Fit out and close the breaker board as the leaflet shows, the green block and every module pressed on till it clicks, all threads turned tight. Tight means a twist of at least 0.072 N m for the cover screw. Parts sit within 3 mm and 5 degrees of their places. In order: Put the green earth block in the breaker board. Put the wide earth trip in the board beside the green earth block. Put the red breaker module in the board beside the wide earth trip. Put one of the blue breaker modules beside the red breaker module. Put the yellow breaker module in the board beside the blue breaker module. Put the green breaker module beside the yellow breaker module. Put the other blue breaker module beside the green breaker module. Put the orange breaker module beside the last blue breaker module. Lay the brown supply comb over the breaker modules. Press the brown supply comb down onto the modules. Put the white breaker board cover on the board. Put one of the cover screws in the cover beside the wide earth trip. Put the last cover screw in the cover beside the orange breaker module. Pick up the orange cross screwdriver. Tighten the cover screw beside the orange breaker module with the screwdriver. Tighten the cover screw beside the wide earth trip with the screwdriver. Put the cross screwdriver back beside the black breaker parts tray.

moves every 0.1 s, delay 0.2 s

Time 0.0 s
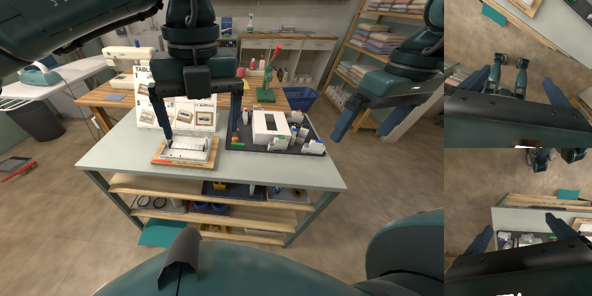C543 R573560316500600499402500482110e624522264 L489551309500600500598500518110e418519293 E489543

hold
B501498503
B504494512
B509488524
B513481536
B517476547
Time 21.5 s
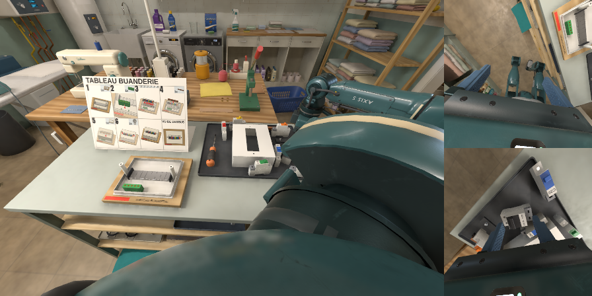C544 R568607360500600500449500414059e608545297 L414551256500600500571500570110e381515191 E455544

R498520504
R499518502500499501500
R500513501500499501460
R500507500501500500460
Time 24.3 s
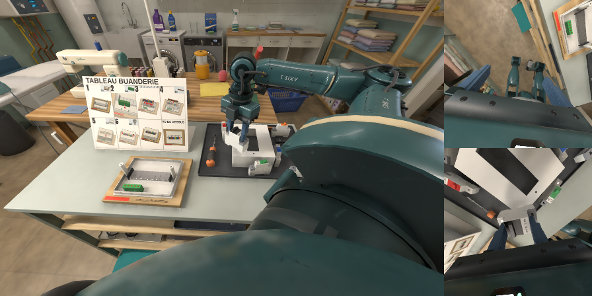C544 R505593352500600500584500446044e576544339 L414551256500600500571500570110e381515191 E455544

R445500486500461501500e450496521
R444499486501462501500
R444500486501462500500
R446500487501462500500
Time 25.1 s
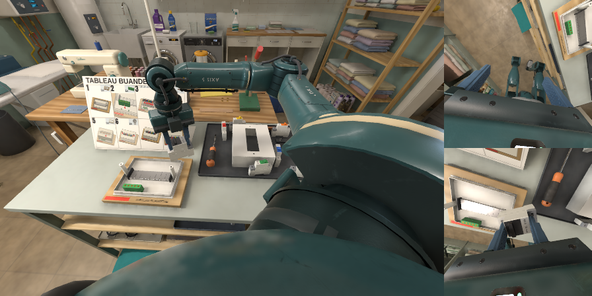C544 R457594341500600500583500556044e529544351 L414551256500600500571500570110e381515191 E455544

R447499490501462501500
R449500491501464501500
R454500492500468501500
R465500494500476501500
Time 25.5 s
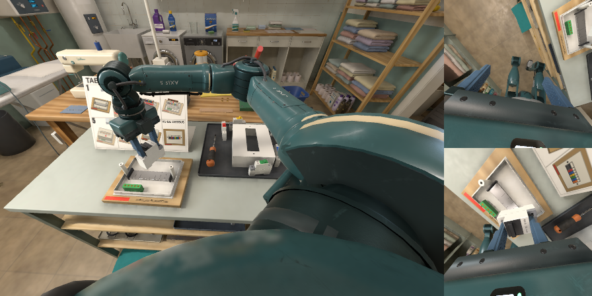C544 R435594336500600500539500592044e507544346 L414551256500600500571500570110e381515191 E455544

R477499497501484501500
R490499500501492501500
hold
R500499501500500500500
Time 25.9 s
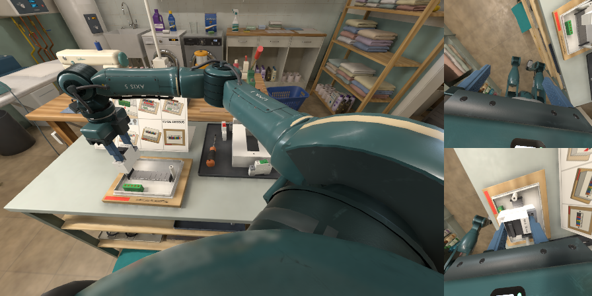C544 R421594333500600500507500600044e497543341 L414551256500600500571500570110e381515191 E455544

hold
hold
R502506500
R503514501500500499500
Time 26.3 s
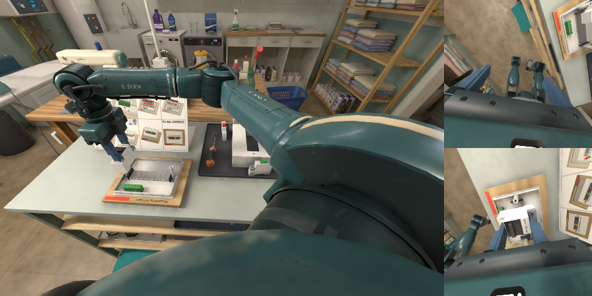C544 R421594334500600500507500600044e496543341 L414551256500600500571500570110e381515191 E455544

R503521501
R500523500
R499521500
R498517500
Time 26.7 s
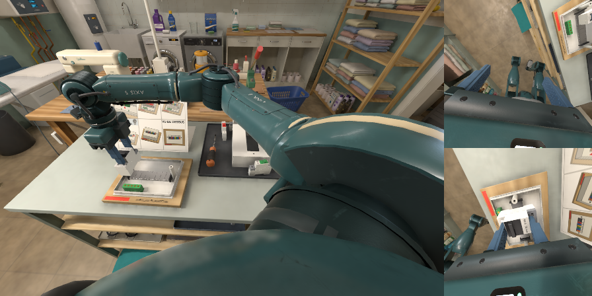C544 R422602334501600500507500600044e497547341 L414551256500600500571500570110e381515191 E455544

R499514500
R500514500
R500513501
R500512500
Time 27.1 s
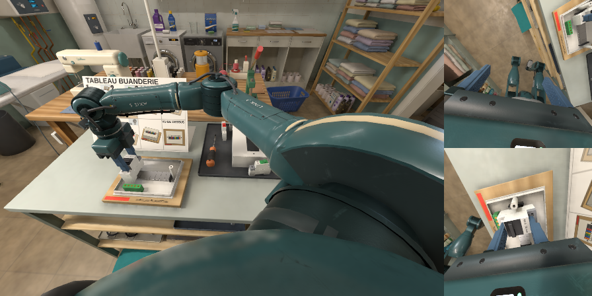C544 R421608334501600500507500600044e496551340 L414551256500600500571500570110e381515191 E455544

R500513500
R500515500
R501514500
hold
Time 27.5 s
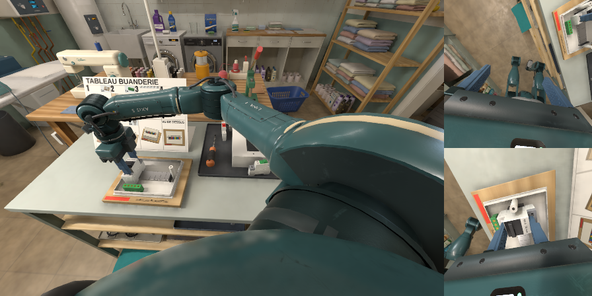C544 R421612334500600501506499600044e496552340 L414551256500600500571500570110e381515191 E455544

hold
hold
R502508500
R502504500
R502501500
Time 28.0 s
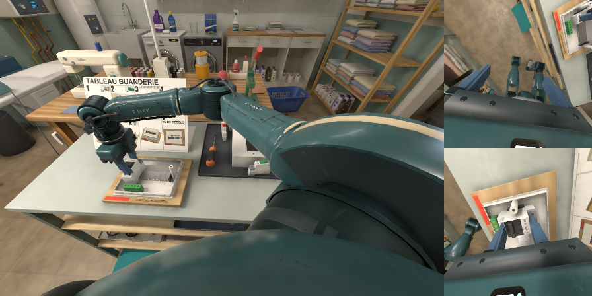C544 R420612334500600501506499600044e496552341 L414551256500600500571500570110e381515191 E455544

R502497500
hold
hold
hold
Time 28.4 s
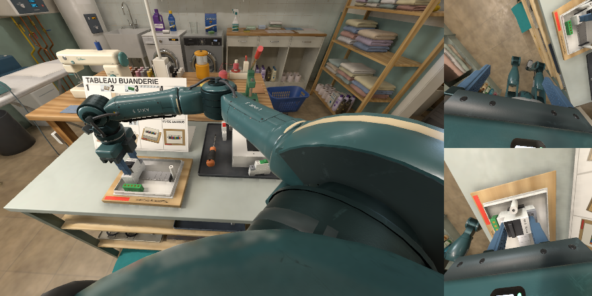C544 R421612334500600501506499600044e497552340 L414551256500600500571500570110e381515191 E455544

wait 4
R502498500499501499509
hold
R501499500500500499514
hold
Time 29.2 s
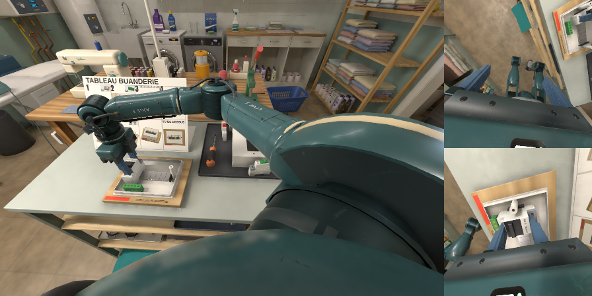C544 R421612334500600500507500600044e496552340 L414551256500600500571500570110e381515191 E455544

R500500500500500500500
hold
R500496500
R500488500
R505477500e505486504
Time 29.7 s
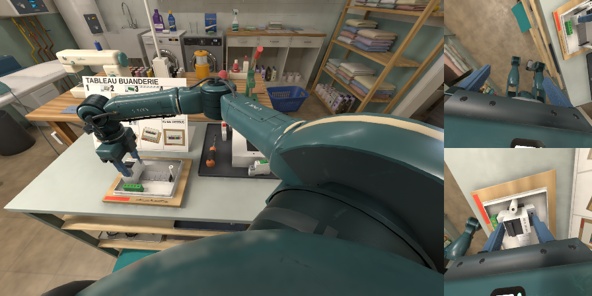C544 R421611334501600500507500600058e496552340 L414551256500600500571500570110e381515191 E455544

R515468501e515481509
R531471502500499501500
R550484503
R564495504499498500500
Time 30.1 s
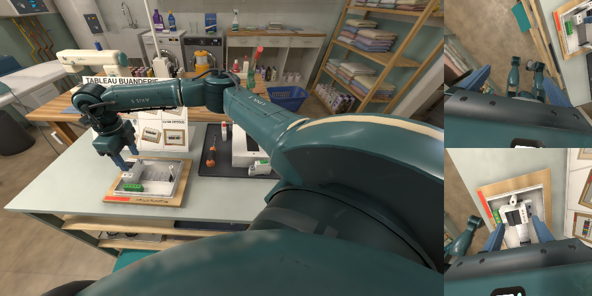C544 R425600334500600501507499600058e503545344 L414551256500600500571500570110e381515191 E455544

R568500505499498499500
R568501507500498499500
R568501511500498499500
R566501519499497499500
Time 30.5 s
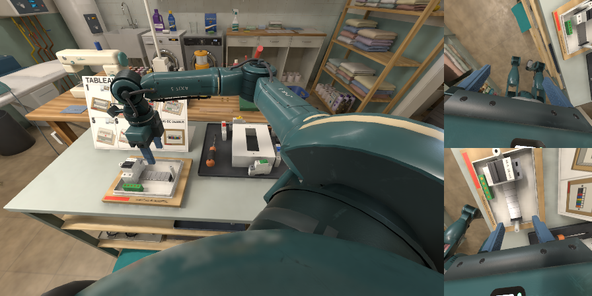C544 R452598336499600500504500600058e530545351 L414550256500600500571500570110e381515191 E455544

R561501529499497499500
R554501540
R546501550500498500500
R537500558500497500500e528496491
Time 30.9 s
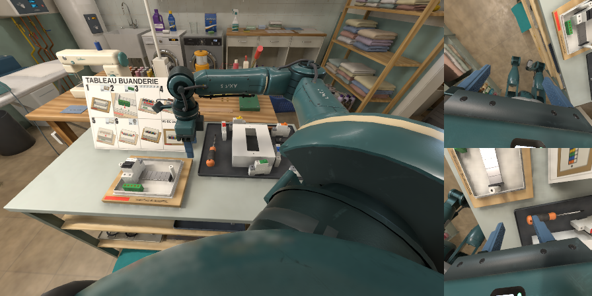C544 R479598346499600500500500600058e558545347 L414550256500600500571500570110e381515191 E455544

R529500562
R523500565501498500500
R522500566
R519504561501498499500
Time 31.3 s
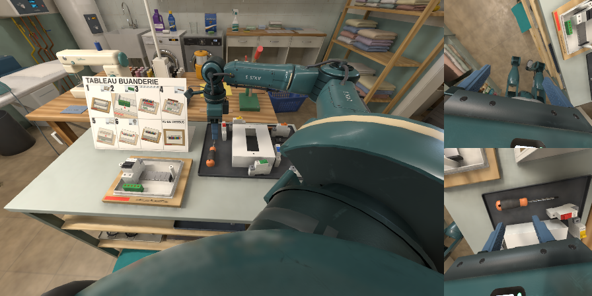C544 R494598371499600499497501600058e565545344 L414551256500600500571500570110e381515191 E455544

R516511552
R510517536501499500500
R505520518
R501516506
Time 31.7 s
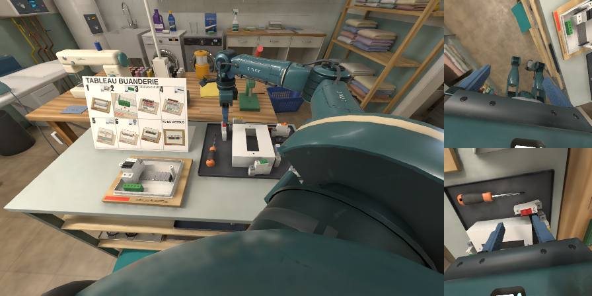C544 R502601395500600499495501600058e559546347 L414551256500600500571500570110e381515191 E455544

R499508501
hold
hold
hold
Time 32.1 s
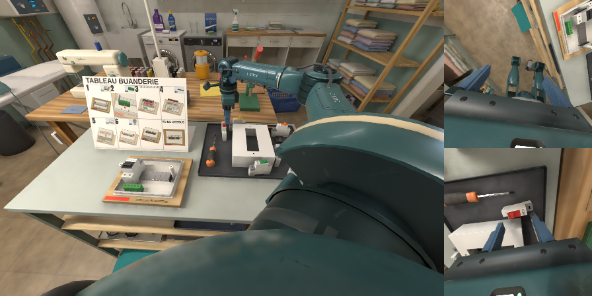C544 R503607398500600500495500600058e559548347 L414551256500600500571500570110e381515191 E455544

R498504500501499500500
R496510500
R497518499500499500500
R498522500
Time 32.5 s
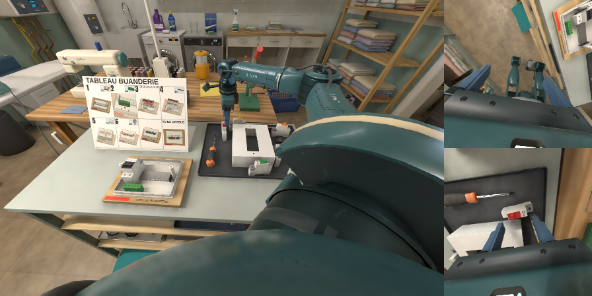C544 R502608398500600501494499600058e558548347 L414551256500600500571500570110e381515191 E455544

R499520500
R499514500500500500460
R500507500500500500460
R500502500500500500460
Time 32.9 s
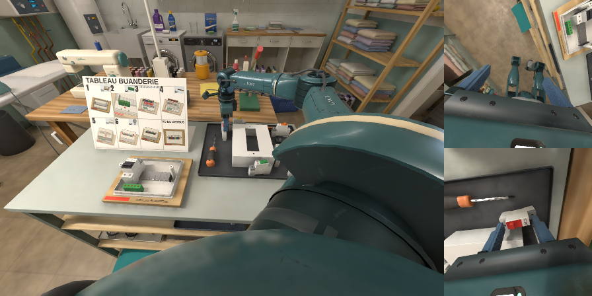C544 R501617398500600500493500600057e557551347 L414551256500600500571500570110e381515191 E455544

R500500500500500500460
R500500500500500500490
R500500500500500500490
R500498500500500500490
R500491500
R500482500
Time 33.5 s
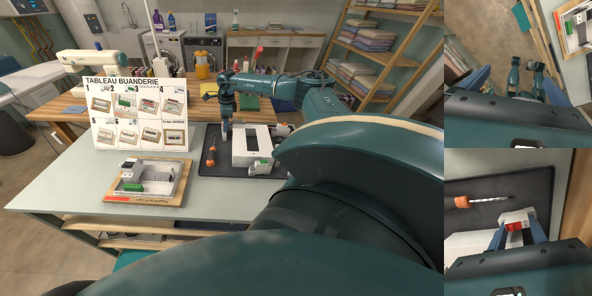C544 R501617398500600500493500600044e557551347 L414551256500600500571500570110e381515191 E455544

R500468500
R500457499e502484501
R499452497
R497454493
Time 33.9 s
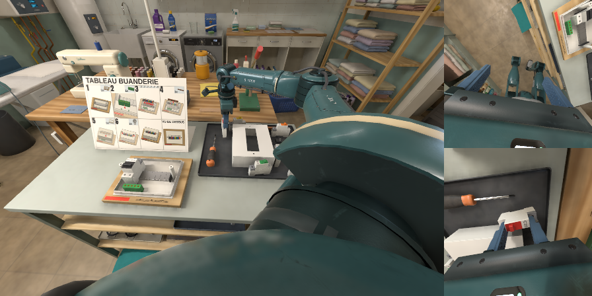C544 R501607398500600500493500600044e558547347 L414551256500600500571500570110e381515191 E455544

R488466477
R479479459499501500500
R473491446499502500500
R470498441499503500500
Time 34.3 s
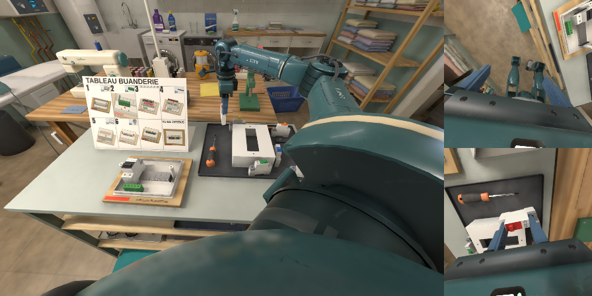C544 R498590391500600501493499600044e560543346 L414551256500600500571500570110e381515191 E455544

R466502440499503499500
R462502442499503500500e480499506
R457502447499503500500e469497508
R452502452499503500500e458497509
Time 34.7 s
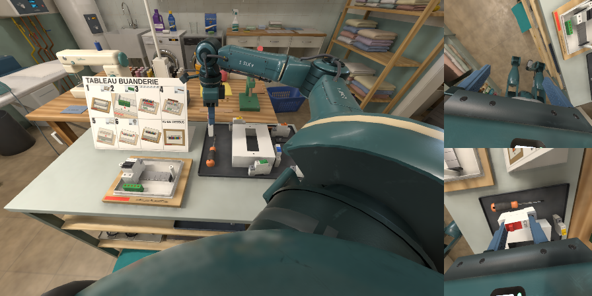C544 R484589366500600501498499600044e556543348 L414551256500600500571500570110e381515191 E455544

R446502458499502500500e449498507 Le499504502
R442502463500502500500e443499504
R439501470500503500500e439497499
R438500475500503501500e439498494
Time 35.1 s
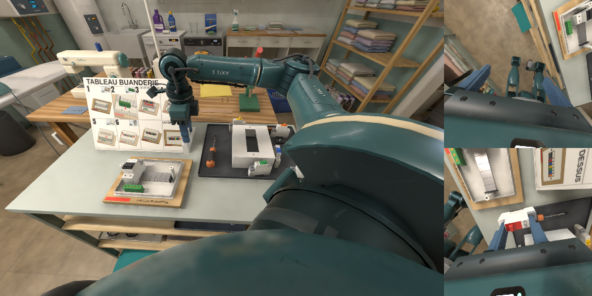C544 R460590345501600500502500600044e535542351 L414551256500600500571500570110e381516192 E455544

R443501479500503501500e442498489
R450501483
R463500489500501501500
R476499493500501501500
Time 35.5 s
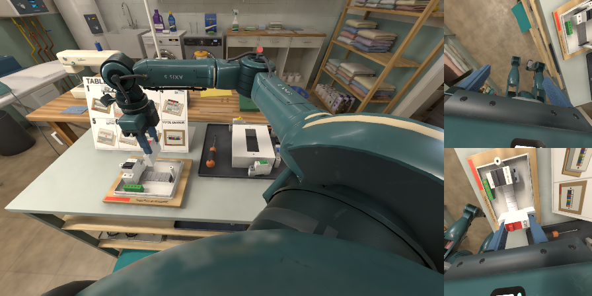C544 R438590336501600500506500600044e510540347 L414550256500600500571500570110e381516192 E455544

R489500497
hold
hold
hold
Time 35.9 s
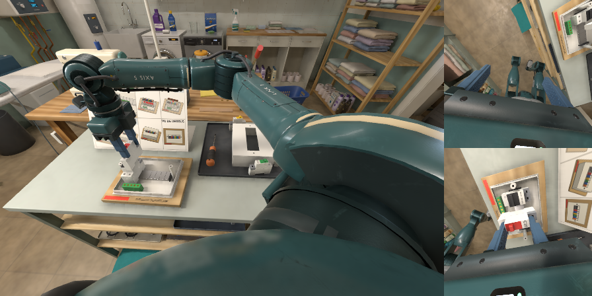C544 R429590333500600500507500600044e504540344 L414550256500600500571500570110e381516192 E455544

R500508502
R500517503
R501526502
R500530500
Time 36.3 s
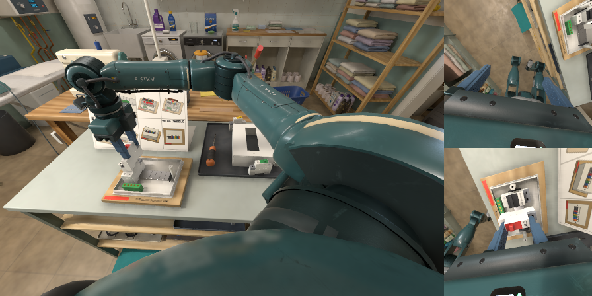C544 R429593334500600500507500600044e504541344 L414550256500600500571500570110e381516192 E455544

R499527500
R498521500
R498517500
R499516500
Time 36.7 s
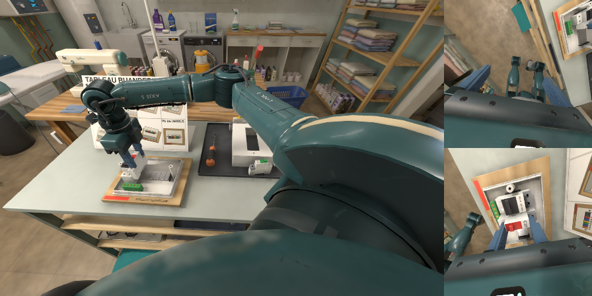C544 R429604334500600500507500600044e504547344 L414550256500600500571500570110e381516192 E455544

R500514500
R500513500
R500513500
R500516500500500500500
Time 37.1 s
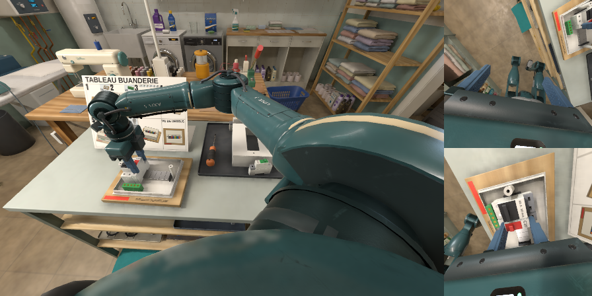C544 R428610334500600500507500600044e503550344 L414550256500600500571500570110e381516192 E455544

R500514501
R501513501
hold
hold
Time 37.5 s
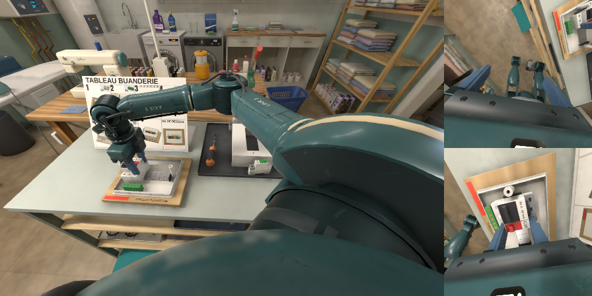C544 R428611334499600500507500600044e503550344 L414550256500600500571500570110e381516192 E455544

R501508501
R501505501
R501501501
R501498501
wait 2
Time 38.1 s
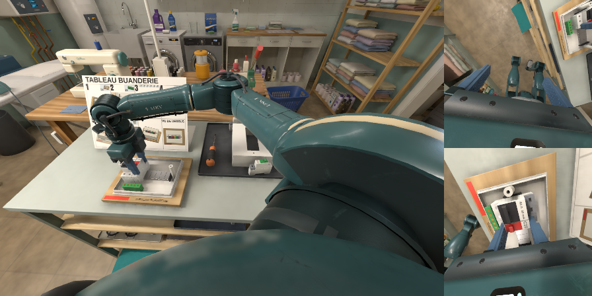C544 R428611334499600500507500600044e504550344 L414550256500600500571500570110e381516192 E455544

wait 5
R501499501
R501499501500500499514
R501500501
hold
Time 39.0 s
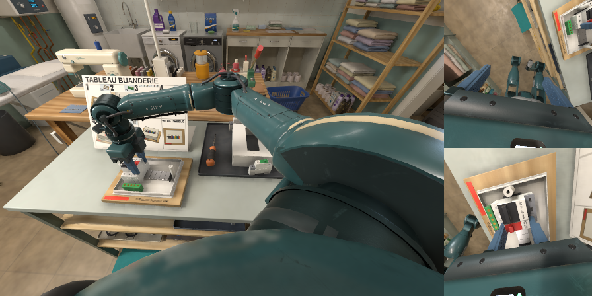C544 R428611334499600500507500600045e504550344 L414550256500600500571500570110e381516192 E455544

hold
R500499500
R500492500
R501483499
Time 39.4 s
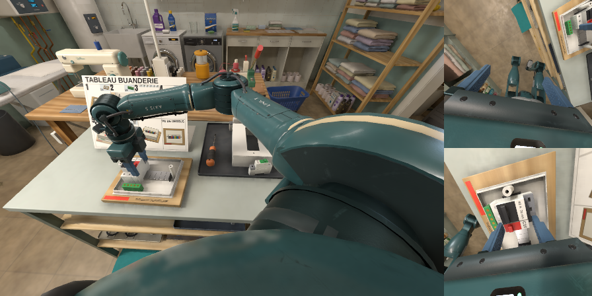C544 R428611334500600500507500600058e503550344 L414550256500600500571500570110e381516192 E455544

R507473499500499500500
R517468500500496500500
R538476501500490500500
R557489502500483500500
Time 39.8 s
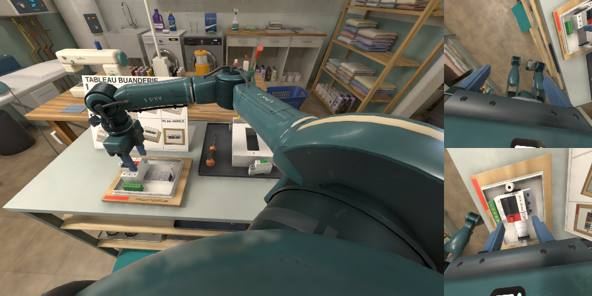C544 R432601334500600500504500600058e507545346 L414550256500600500571500570110e381516192 E455544

R569497503500479500500
R573500504500478499503
R574502507500478499500
R573502512499478499500e576498492
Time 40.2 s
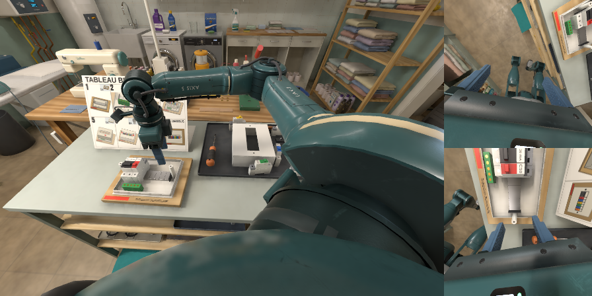C544 R459597335499600501476499597060e533544351 L414550256500600500571500570110e381516192 E455544

R572501518499478499500e576497484
R570500523500478500500e573498475
R570501527500478500500
R570501527500478499500
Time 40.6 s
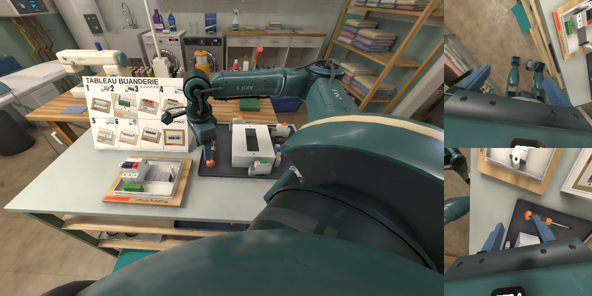C544 R490598342499600500446499584061e566544344 L414551256500600500571500570110e381516192 E455544

R570501520500479499500
R570501512501479499500
R568501502501480500500
R566500494500481500500e543499443
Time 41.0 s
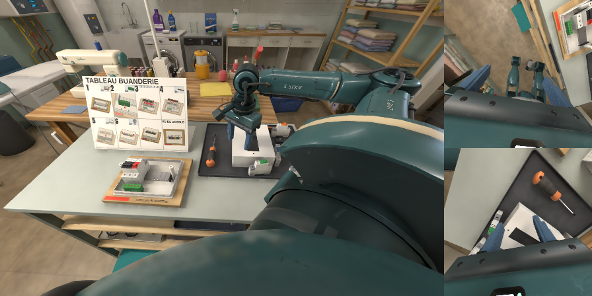C544 R520598351499600500422499563061e592544326 L414551256500600500571500570110e381516192 E455544

R563500486500482499500e537501439
R561501480501483499500e530501435
R561501477501483499500e523501432
R559502477500484499500e516499433
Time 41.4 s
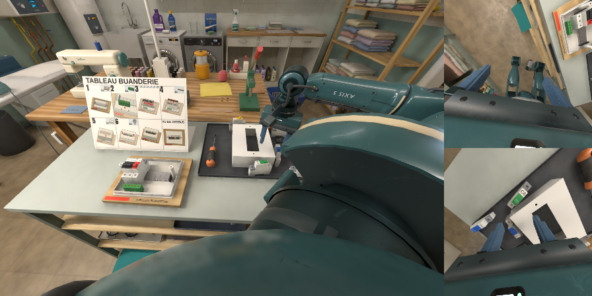C544 R548599346499600501408499540061e608544299 L414551256500600500571500570110e381516191 E455544

R550509480500486499500e508498445
R538516485500489500500e503501460
R521519492500494500500
R508518497
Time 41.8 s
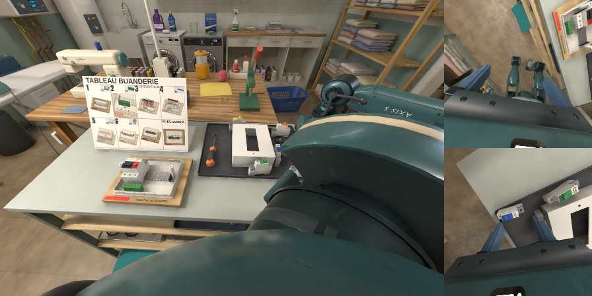C544 R569602337499600500402499520061e612544274 L414551256500600500571500570110e381516192 E455544

R501511500
hold
hold
hold
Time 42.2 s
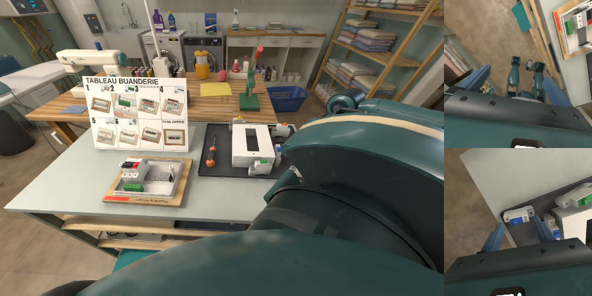C544 R571607336500600500402500519061e612544273 L414551256500600500571500570110e381516192 E455544

R500504503500499500500
R500509505500498499500
R500516505500498499500
R501521504500499500500e500505507 Le500500500
R500519502
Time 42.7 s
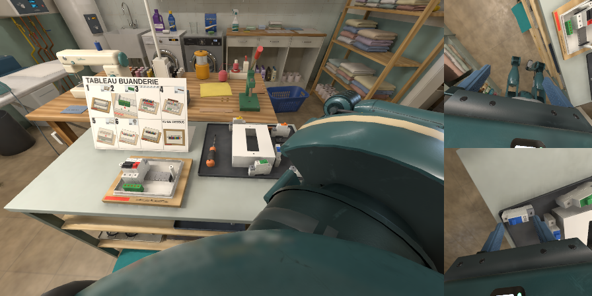C544 R571611338500600500401500517061e612544275 L414551256500600500571500570110e381516192 E455544

R500513501500500500460
R500507500500500500460
R500502500500500500460
R500500500500500500460
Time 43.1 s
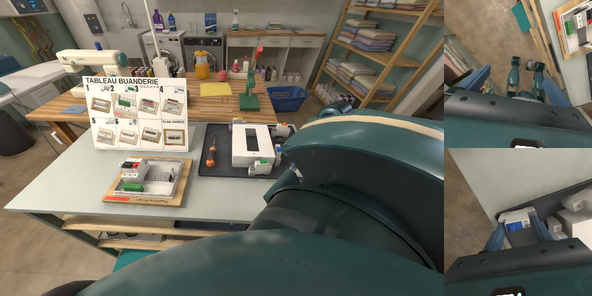C544 R571617339500600500401500516047e612545277 L414551256500600500571500570110e381516192 E455544

R500500500500500500490
R500500500500500500490
R500498500500500500490
R500491500
R500482500
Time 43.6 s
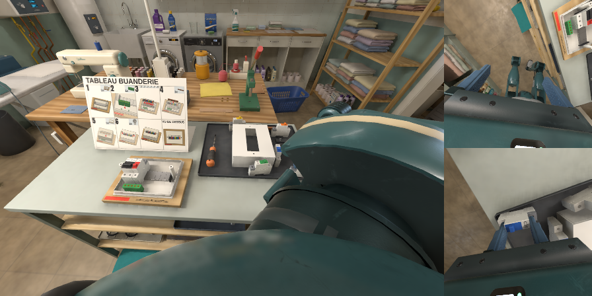C544 R571617339500600500401500516044e612545277 L414551256500600500571500570110e381516192 E455544

R500469500e501498495
R500458500e501499495
R498452501e500496499 Le500500500
R492454503500501500500e500494508 Le500500500
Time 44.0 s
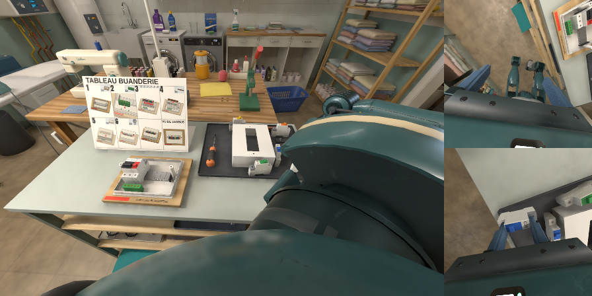C544 R571604339500600500401500516044e612544275 L414551256500600500571500570110e381516192 E455544

R474466509499507500500e497495530
R454480517499514500500e493495552
R439491524499518500500e486496568
R431498526500520500500e476499576
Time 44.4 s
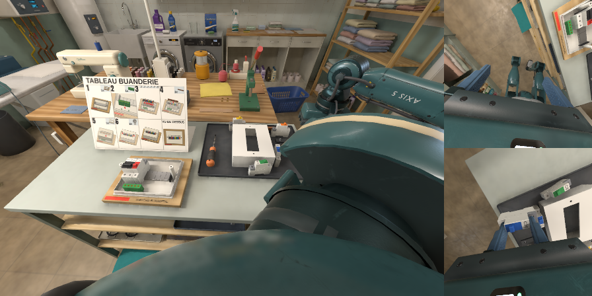C544 R561589343500600500404500527044e611542287 L414551256500600500571500570110e381516192 E455544

R426501521500522500500e466502576
R424501515500523501500
R423501504500523501500
R423500494500523500500
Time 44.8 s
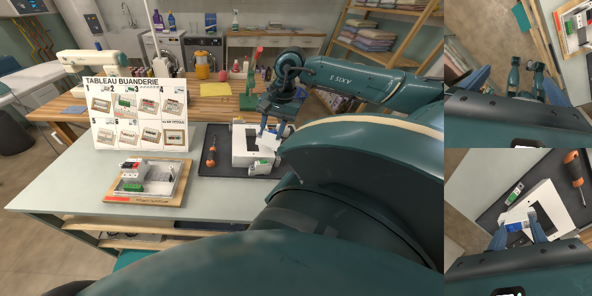C544 R530589351501600500417501555044e597542319 L414551256500600500571500570110e381516192 E455544

R425500484500523500500
R426501476500523501500
R427501474500523501500e431503536
R427501476500522500500
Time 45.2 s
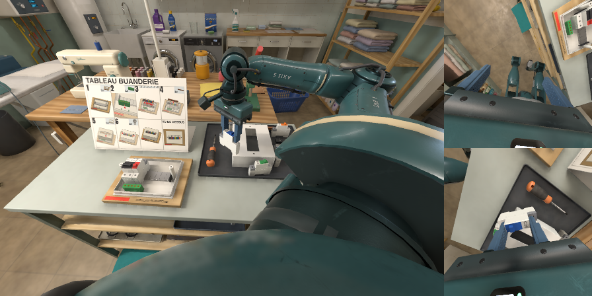C544 R497590346501600500440500580044e572545341 L414551256500600500571500570110e381516192 E455544

R429500480500522500500
R431501484500523501500
R432501489500523501500
R433501492500522501500
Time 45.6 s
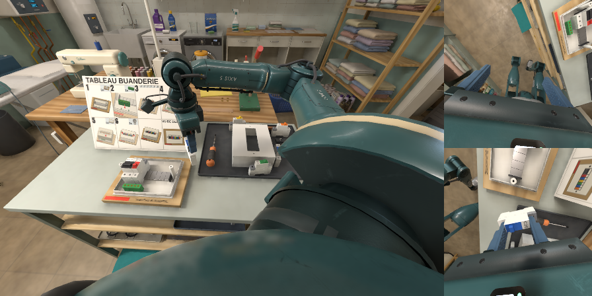C544 R466590336501600500470500595044e540546351 L414550256500600500571500570110e381516192 E455544

R438500494501520501500
R447500497501518501500
R462500499500513501500
R475500500500508501500
